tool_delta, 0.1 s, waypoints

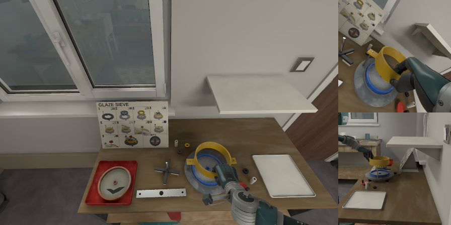R 208 657 256, 1 96 28, 2 -28 96, 0, tips 15 39 123, 24 54 125, 6 55 125, -10 43 56, -22 42 51. Base. Camera 821, 0 71 71, 100 0 0

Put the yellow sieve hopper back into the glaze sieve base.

R500498505499500499501t507547467i492469481m498473481r500500500l500500500 B500500500
